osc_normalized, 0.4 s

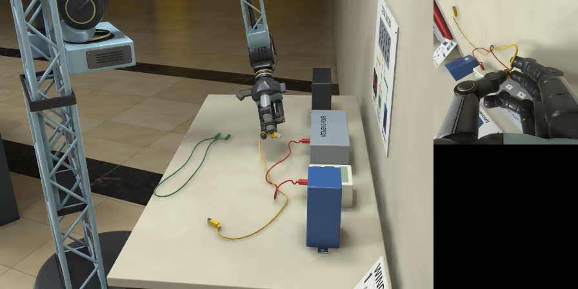R 544 -325 887, -23 -68 -70, 51 52 -68, 5, tips 0 -10 173, 30 17 179, 0 19 179, -30 -26 137. Base. Camera -224 -1783 1579, 33 85 -41, 92 -39 -5

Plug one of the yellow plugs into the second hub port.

[0.364, 0.228, -0.084, -0.253, 0.241, 0.504, 1.00, 0.000, 0.000, 0.000, 0.000, 0.000, 0.000, 0.000, 0.000, 0.000, 0.000, 0.000, 0.000, 0.000, 0.000, 0.000]
